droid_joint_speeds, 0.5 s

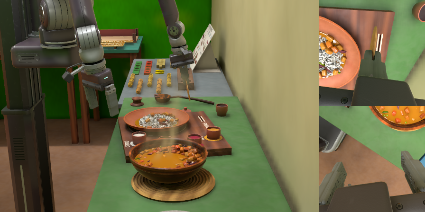R joints 61 -5 74 84 19 31 -122, 236 -425 251, 12 12 -98, 70 -71 0, 94. L joints -7 59 -1 105 -6 7 107, 502 140 184, 18 -1 -98, 98 7 18, 2. Torso joints 850. Base. Camera 455 -1784 685, -3 95 -30, 100 3 -2

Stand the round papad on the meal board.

[0.01, 0.00, 0.00, 0.00, 0.00, 0.00, -0.01, 0.00, -0.16, 0.58, -0.20, -0.91, 0.02, 0.87, 0.31, 0.94, 0.000, 0.000, 0.000, 0.000]
